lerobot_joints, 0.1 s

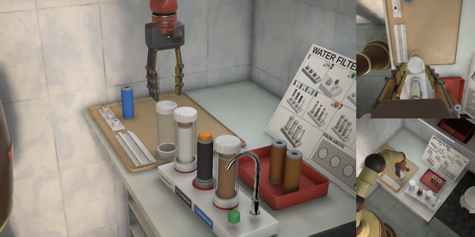R joints -20 29 37 80 0 33 -79, 593 207 1001, 0 0 -100, 99 16 0, 56. Torso joints 426. Base. Camera 329 -956 1471, 22 88 -42, 97 -25 -1
{"j1.pos": -20.1, "j2.pos": 29.1, "j3.pos": 37.1, "j4.pos": 80.5, "j5.pos": 0.0, "j6.pos": 33.1, "j7.pos": -79.0, "grip.pos": 42, "t1.pos": 425.7, "forward.pos": 0.0, "left.pos": 0.0, "turn_left.pos": 0.0}

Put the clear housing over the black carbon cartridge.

{"j1.pos": -20.2, "j2.pos": 29.4, "j3.pos": 37.0, "j4.pos": 80.2, "j5.pos": -0.1, "j6.pos": 33.3, "j7.pos": -78.8, "grip.pos": 53, "t1.pos": 425.7, "forward.pos": 0.0, "left.pos": 0.1, "turn_left.pos": 0.0}
